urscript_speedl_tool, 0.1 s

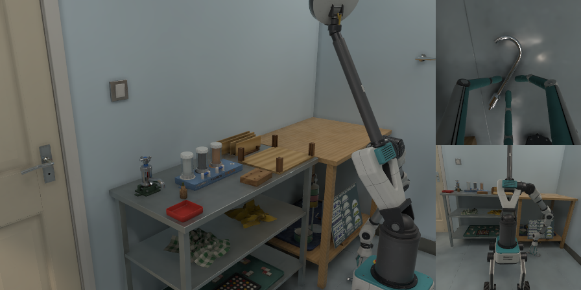R 863 1475 1971, 0 100 0, 23 0 -97, 35, tips 0 -24 200, 21 12 199, -21 12 200. Base. Camera 1506, 0 30 95, 100 1 0

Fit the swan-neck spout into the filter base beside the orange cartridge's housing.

speedl(in_tool([0.005, 0.007, 0.042, 0.00, 0.00, 0.00]), a=5)
rq_move(202)
set_thumb([0.000, 0.000, 0.000])
set_index([0.000, 0.000, 0.000])
set_middle([0.000, 0.000, 0.000])
set_base([0.000, 0.000, 0.00])
